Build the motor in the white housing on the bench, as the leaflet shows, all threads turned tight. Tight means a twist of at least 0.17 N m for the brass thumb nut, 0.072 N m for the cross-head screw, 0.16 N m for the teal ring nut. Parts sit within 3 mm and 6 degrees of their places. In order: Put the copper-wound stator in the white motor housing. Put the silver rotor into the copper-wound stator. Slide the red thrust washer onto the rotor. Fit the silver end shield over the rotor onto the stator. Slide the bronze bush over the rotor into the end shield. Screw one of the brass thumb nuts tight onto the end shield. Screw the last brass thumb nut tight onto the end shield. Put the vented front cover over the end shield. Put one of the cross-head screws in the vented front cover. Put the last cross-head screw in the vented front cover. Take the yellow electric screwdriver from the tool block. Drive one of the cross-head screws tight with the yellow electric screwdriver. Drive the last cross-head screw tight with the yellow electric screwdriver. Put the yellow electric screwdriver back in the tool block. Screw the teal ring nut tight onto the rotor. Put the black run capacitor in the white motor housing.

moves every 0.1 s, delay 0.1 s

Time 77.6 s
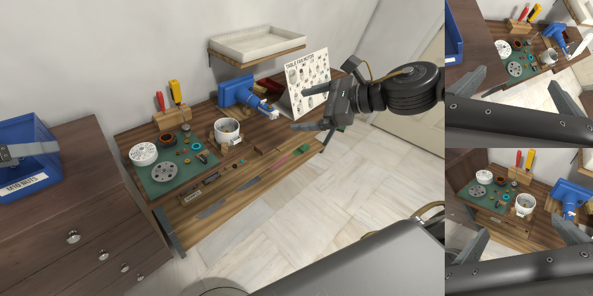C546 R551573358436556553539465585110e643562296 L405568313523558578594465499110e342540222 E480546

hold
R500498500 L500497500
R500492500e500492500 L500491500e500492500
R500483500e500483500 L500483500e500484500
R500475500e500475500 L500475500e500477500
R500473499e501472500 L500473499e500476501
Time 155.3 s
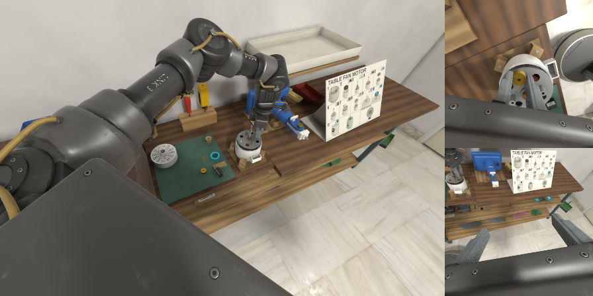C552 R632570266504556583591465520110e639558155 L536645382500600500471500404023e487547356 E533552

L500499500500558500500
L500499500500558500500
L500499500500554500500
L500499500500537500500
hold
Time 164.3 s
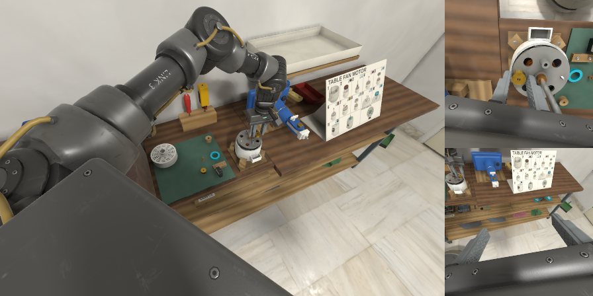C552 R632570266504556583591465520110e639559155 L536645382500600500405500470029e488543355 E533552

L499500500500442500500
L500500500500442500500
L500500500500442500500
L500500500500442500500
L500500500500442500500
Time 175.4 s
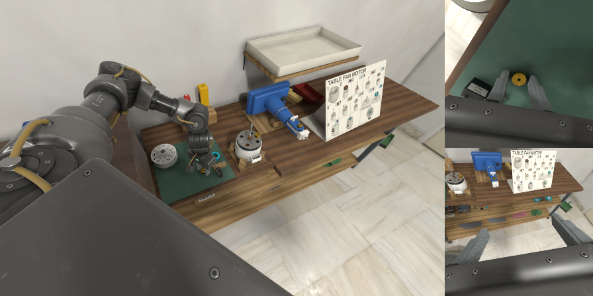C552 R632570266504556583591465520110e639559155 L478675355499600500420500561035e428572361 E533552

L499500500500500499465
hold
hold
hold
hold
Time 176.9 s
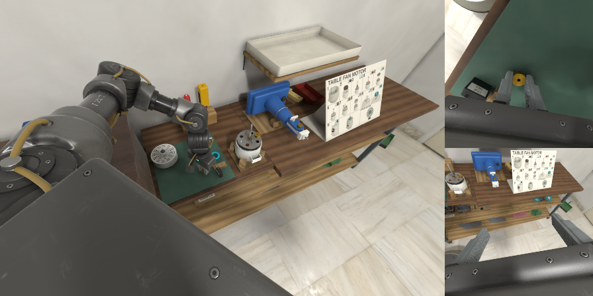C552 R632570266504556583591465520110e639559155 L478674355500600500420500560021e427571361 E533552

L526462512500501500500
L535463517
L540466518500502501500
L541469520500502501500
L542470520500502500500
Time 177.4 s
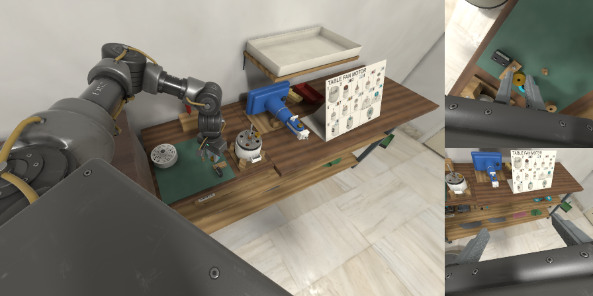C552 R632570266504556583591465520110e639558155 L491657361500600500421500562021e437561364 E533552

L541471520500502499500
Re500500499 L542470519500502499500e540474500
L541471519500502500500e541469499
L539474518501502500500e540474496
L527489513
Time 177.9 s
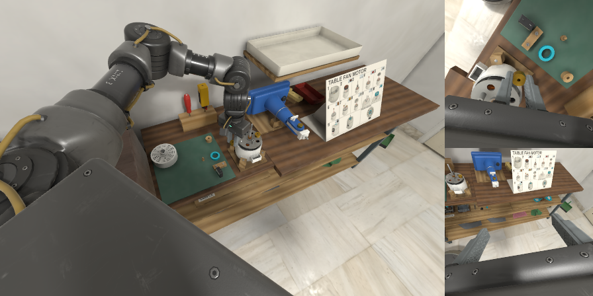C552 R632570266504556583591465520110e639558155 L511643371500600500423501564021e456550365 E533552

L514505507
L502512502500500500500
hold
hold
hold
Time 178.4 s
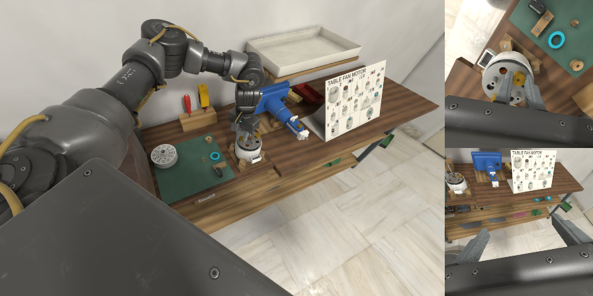C552 R632571266504556583591465520110e639559155 L518643374500600500424500565021e464550364 E533552

hold
hold
L500503500
L500506499500500499500
L500508499
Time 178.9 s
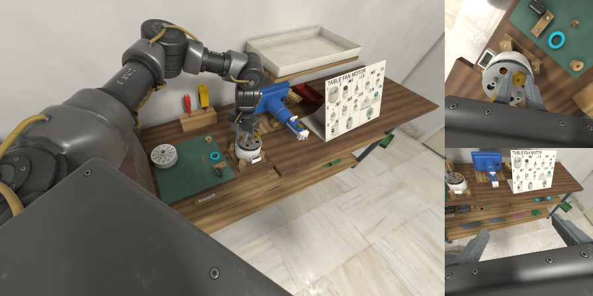C552 R632571266504556583591465520110e639559155 L518643374500600500424500565021e463550364 E533552

L500507499
hold
hold
L501500499
hold
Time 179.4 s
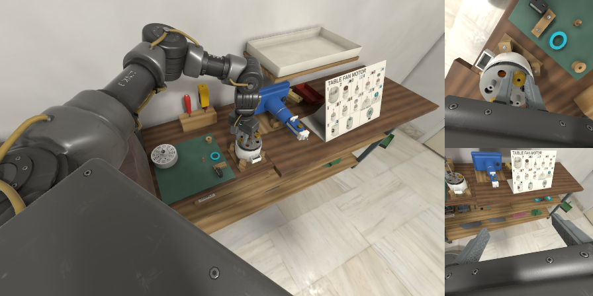C552 R632571266504556583591465520110e639559155 L518646374501600501424500565021e463552364 E533552

hold
L501500499500523500500
L501500499500546500500
L501500500500560500500e505486499
L501500500500562500500
L501500500500563500500
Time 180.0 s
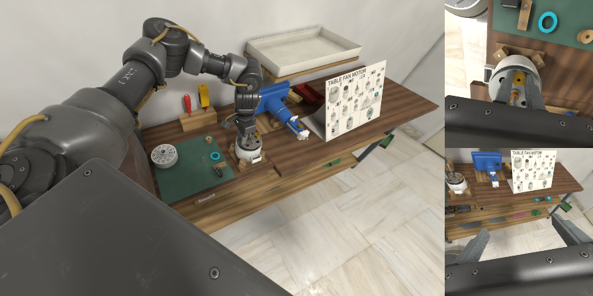C552 R632570266504556583591465520110e639559155 L518645374501600500472500596021e464549364 E533552

L501500500499562500500
L501500499499561500500e509485497
L501500499500562500500
L501500499500562500500e506492498
L501500499500562500500e501502500
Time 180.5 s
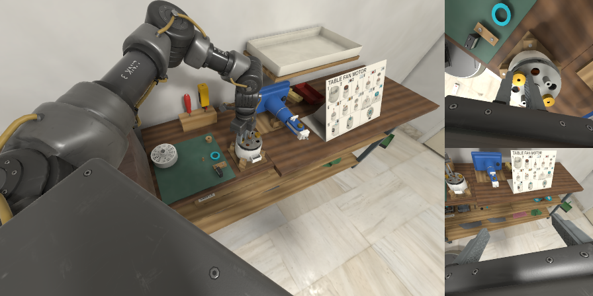C552 R632570266504556583591465520110e639558155 L518645374500600499568501573021e468542363 E533552

L501500499500562500500
L501500499500562500500e501502500
L501500499500562500500
L501500499499562500500e501503500
L501500499499562500500
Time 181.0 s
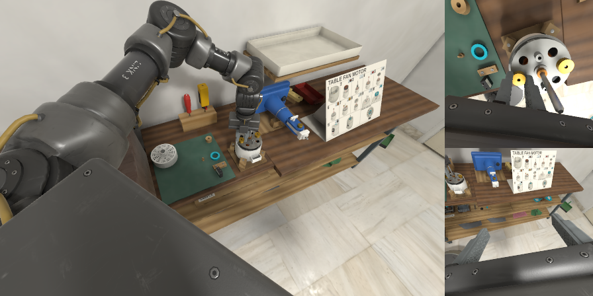C552 R632570266504556583591465520110e639558155 L518645374499600499599501490021e469542362 E533552

L501500499500562500500e501503500
L501500499500562500500
L501500499500561500500e500500500
L501500499500562500500e500501500
L501500499499561500500
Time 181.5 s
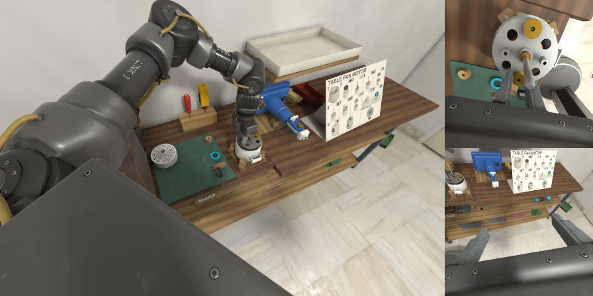C552 R632570266504556583591465520110e639558155 L519645374498600501533501405021e470541362 E533552

L501500499499562500500e497500501
L501500499499561500500
L501500499500562500500e497503501
L501500499500562500500
L500500499499561500500
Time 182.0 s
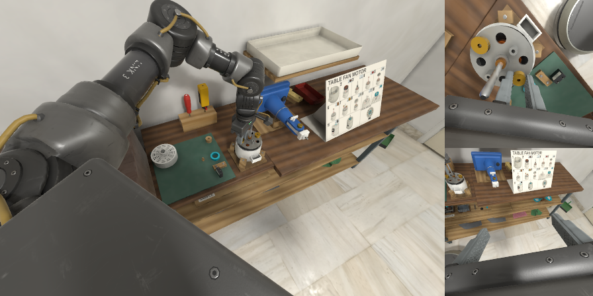C552 R632570266504556583591465520110e639558155 L518645374499600502435501424021e469541362 E533552

L500500499499558500500
L500500499500539500500
hold
hold
hold
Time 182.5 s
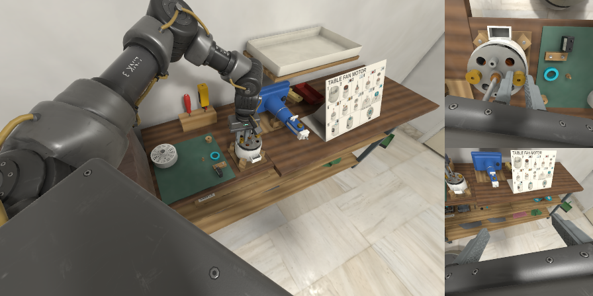C552 R632570266504556583591465520110e639558155 L518645374500600502402501479021e470538362 E533552

L501500499499500500510
L501500499499500500508
hold
hold
L499500501500487500500
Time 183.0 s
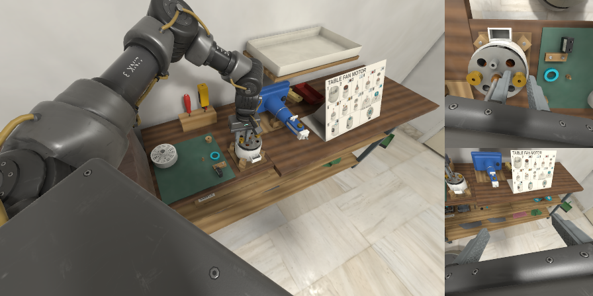C552 R632570266504556583591465520110e639558155 L519645374500600501402501479029e470539362 E533552

L499500501499465500500
L499500500499446500500
L500499500499439500500
L500499500500438500500
L500499501500438500500
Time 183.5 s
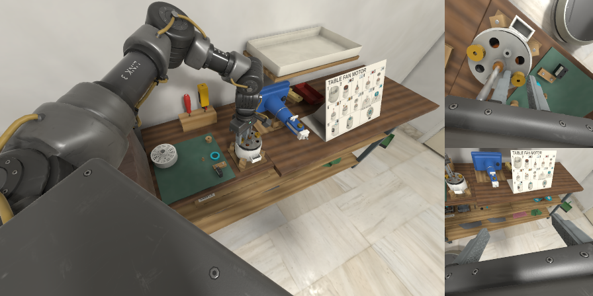C552 R632570266504556583591465520110e639558155 L518645374500600500439500421029e468543363 E533552

L499500500500438500500
L499500500500437500500
L500501500500437500500
L500500500500438500500
L500500500500438500500
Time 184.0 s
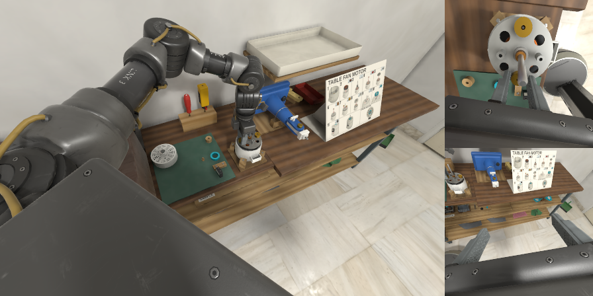C552 R632570266504556583591465520110e639558155 L518645374500600500538500408029e465549364 E533552

L500500500500438500500e499504501
L500500500500438500500e501500501
L500500500500438500500e502495501
L500500499500438500500
L500500500500438500500e501498500
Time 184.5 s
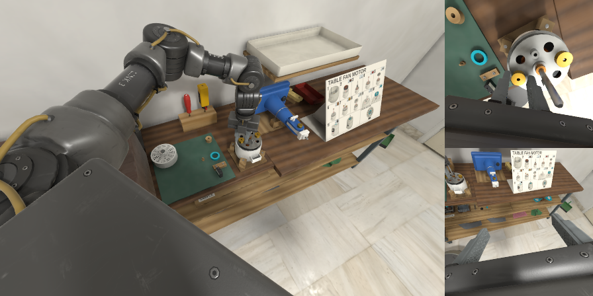C552 R632570266504556583591465520110e639558155 L518645374500600500599500486029e464552364 E533552

L500500500500438500500
L500499500500438500500e501499501
L500500499500438500500e501501501
L500500500500437500500e502497501
L500500500500438500500e502498501
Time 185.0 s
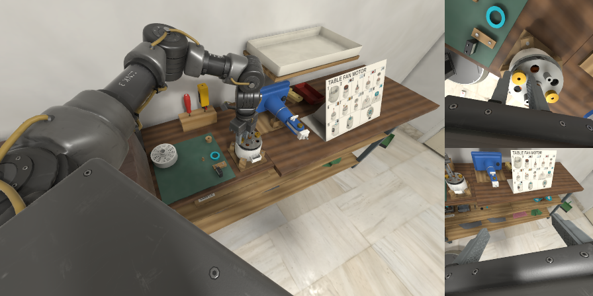C552 R632570266504556583591465520110e639558155 L519645374500600500562500579029e464552364 E533552

L500500500500438500500e501500500
L500499500500437500500e501499500
L499500500499437500500e500500501
L499500500500437500500e500499500
L500500500500438500500
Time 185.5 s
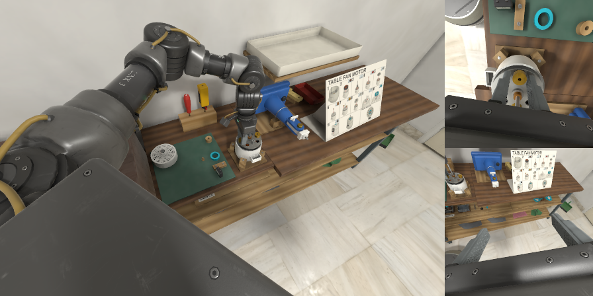C552 R632570266504556583591465520110e639558155 L518645374500600500463500593029e464551364 E533552

L500499500500451500500
L500500500500472500500
hold
L500500500500499500500
L500500500500500500471
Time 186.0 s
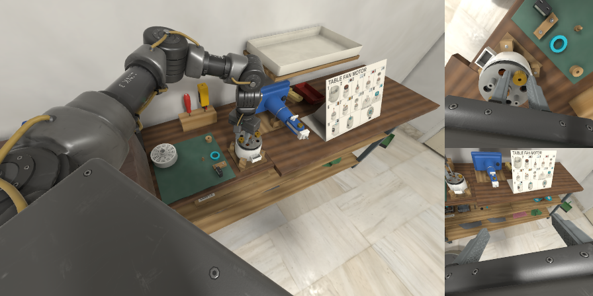C552 R632569266504556583591465520110e639558155 L519645374500600500419500559029e464553364 E533552

hold
hold
hold
L500500499500513500500
L500500499500534500500e502491500
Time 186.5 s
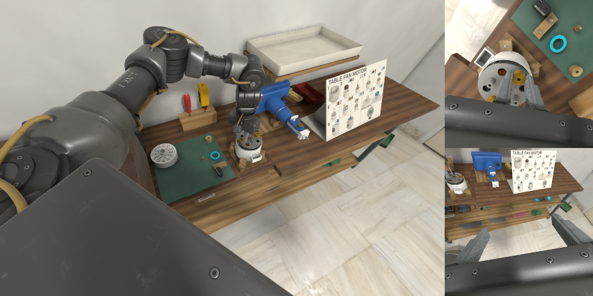C552 R632569266504556583591465520110e639558155 L518645374499600500419499559021e464553364 E533552

L500500499499551500500
L500500499499558500500
L500500499499559500500e503488500
L500500499500560500500
L500500499500559500500
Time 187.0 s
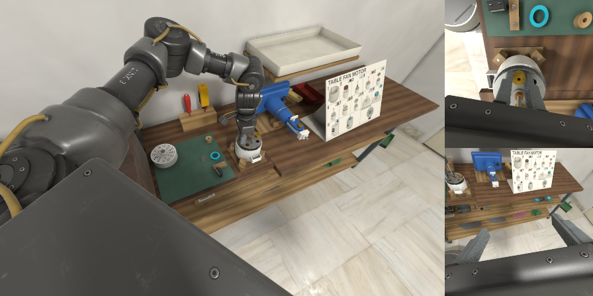C552 R632570266504556583591465520110e639558155 L518645374500600500492500600021e465549364 E533552

L500500499500559500500e506487498
L500500499499559500500
L500500500500560500500
L500500500500560500500
L500500500500560500500e502496499
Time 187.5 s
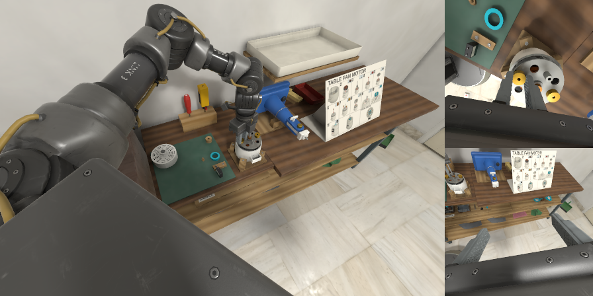C552 R632570266504556583591465520110e639559155 L518646374500600500580500560021e467544363 E533552

L501500500500559500500e500501500
L501500500500559500500
L501500500500559500500e500499500
L501500500500559500500
L501500500500560500500e500501500
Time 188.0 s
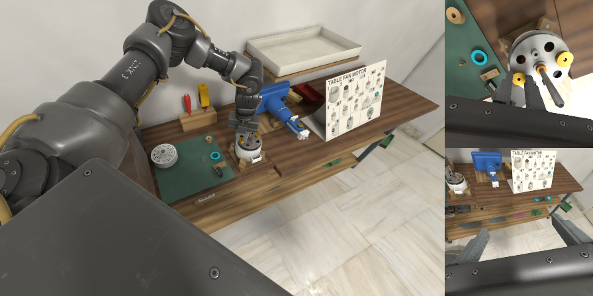C552 R632570266504556583591465520110e639558155 L518645374500600500594500466021e468542362 E533552

L501500500500560500500e500500500
L501500500500559500500e498504501
L501500500500559500500
L501500500500559500500e500500500
L501500499500560500500e500501500
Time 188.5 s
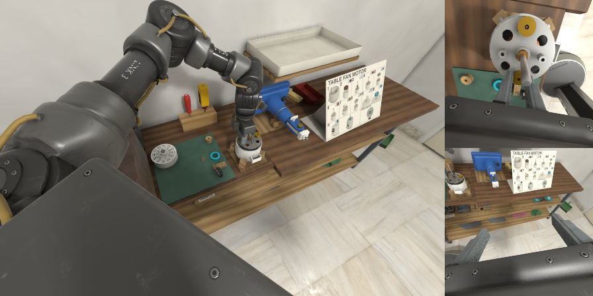C552 R632570266504556583591465520110e639559155 L518645374500600500523500403021e468542362 E533552

L501500499500560500500e500502500
L501500499500559500500e500500500
L501500499500559500500e500499500
L501500499500560500500
L501500499499560500500
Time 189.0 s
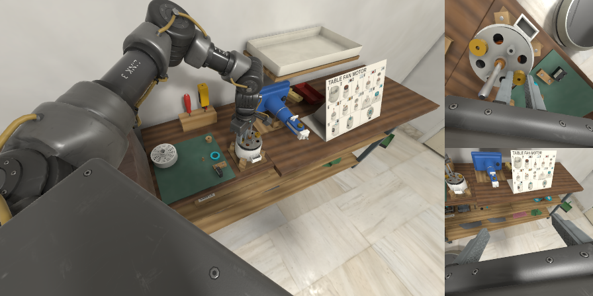C552 R632570266504556583591465520110e639558155 L518645374500600500431500428021e468541362 E533552

L501500499499560500500
L501500499500547500500
L501500499500527500500
hold
hold
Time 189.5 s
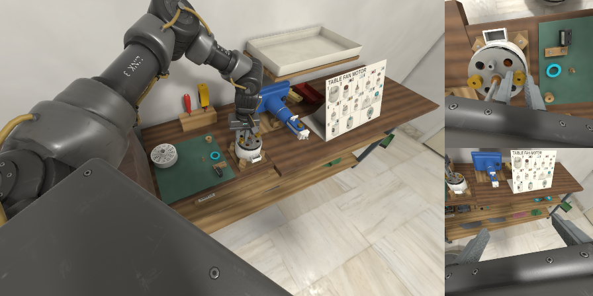C552 R632570266504556583591465520110e639558155 L518645374500600500400500493021e471537361 E533552

hold
L501500499500499500510
L501500499500499500508
hold
hold
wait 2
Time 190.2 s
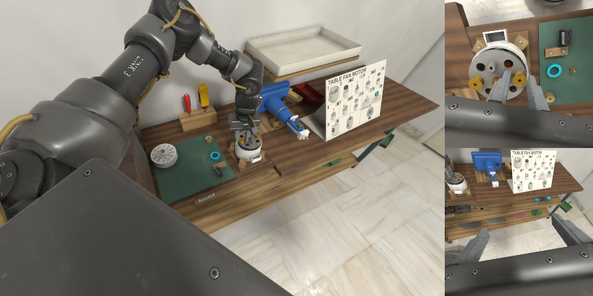C552 R632570266504556583591465520110e639558155 L519645374500600500400500493029e471537361 E533552

L499500500500488500500
L499500500500465500500
L499500500500447500500
L500500500500439500500
L500499500500438500500
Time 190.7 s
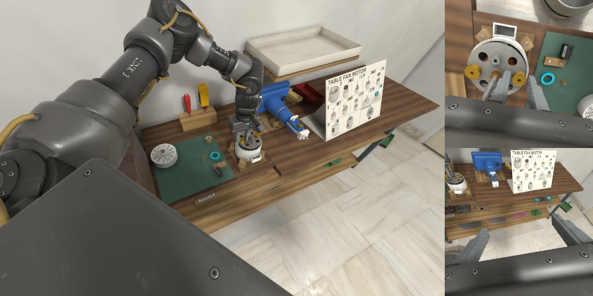C552 R632570266504556583591465520110e639558155 L518645374500600500410500456029e469540362 E533552

L500500500500437500500
L500500500500437500500
L500500500500437500500
L500499500500438500500
L500500500500438500500e496510502
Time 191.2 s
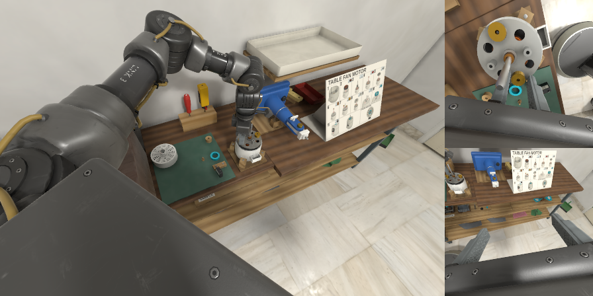C552 R632570266504556583591465520110e639558155 L519645374500600500493500400029e466547363 E533552

L500500500500438500500
L500500500500438500500
L499501499500438500500e497506501
L499500500500437500500
Re500499499 L500500500500438500500e501497500
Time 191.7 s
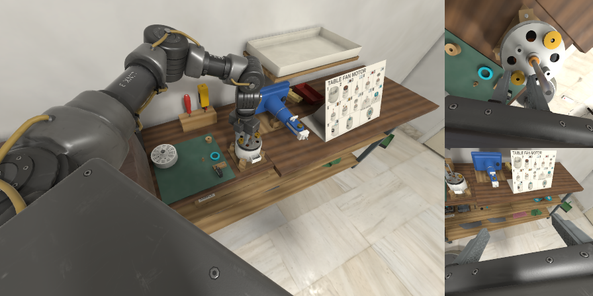C552 R632570266504556583591465520110e639559155 L518646374500600500583500444029e464552364 E533552

L500499500500438500500
Re500499499 L500500500500438500500e503496500
L500500500500437500500
L500500500500438500500e501499501
L500500499500438500500e501499501
